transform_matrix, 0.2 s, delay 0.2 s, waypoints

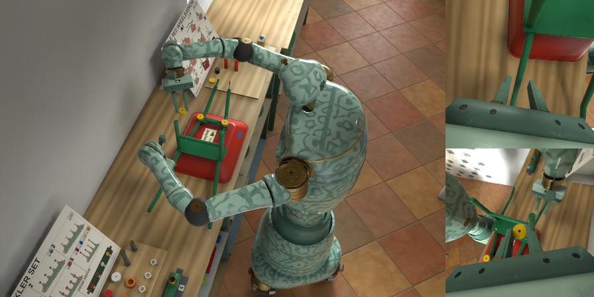R 543 16 1130, -34 57 -75, 86 51 0, 26. L 562 177 937, -5 -34 -94, -99 15 0, 34. Base. Camera 68 1038 2391, 17 -57 -80, -96 -30 0
right matrix: -0.382 0.861 -0.336 0.543 0.648 0.509 0.566 0.016 0.659 -0.001 -0.753 1.130; gripper: 0.026
left matrix: -0.140 -0.989 -0.055 0.562 -0.930 0.150 -0.337 0.177 0.341 0.004 -0.940 0.937; gripper: 0.034
base: 0.000 0.000 0.000

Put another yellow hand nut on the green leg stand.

right matrix: -0.384 0.859 -0.338 0.543 0.646 0.512 0.567 0.016 0.660 -0.001 -0.751 1.020; gripper: 0.000
left matrix: -0.140 -0.989 -0.052 0.562 -0.929 0.149 -0.339 0.179 0.343 0.001 -0.940 0.931
